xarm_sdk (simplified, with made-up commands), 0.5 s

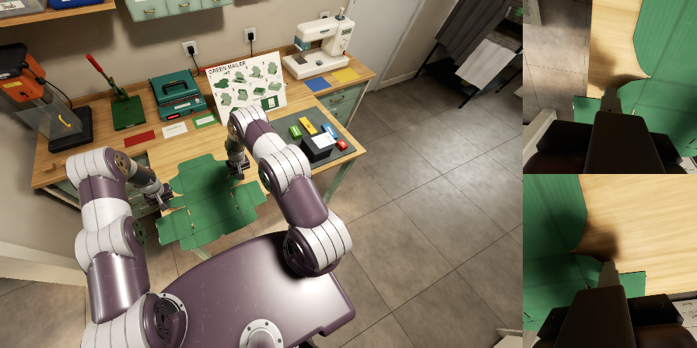R 514 -158 33, -1 0 -100, 0 -100 0, 0. L 514 179 33, 0 0 -100, 0 -100 0, 0. Base. Camera 7 -30 865, 48 -23 -85, -43 -90 0
right.set_servo_cartesian([514.1, -158.4, 32.7, 179.9, 0.3, -0.1])
right.set_gripper_position(0)
left.set_servo_cartesian([514.5, 179.2, 33.2, -179.8, 0.1, -0.3])
left.set_gripper_position(0)
base.move(0.0, 0.0, 0.0)

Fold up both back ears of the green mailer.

right.set_servo_cartesian([504.0, -169.7, 36.5, 193.1, 0.6, -0.2])
right.set_gripper_position(2)
left.set_servo_cartesian([503.8, 190.5, 37.3, -192.5, 0.8, 0.1])
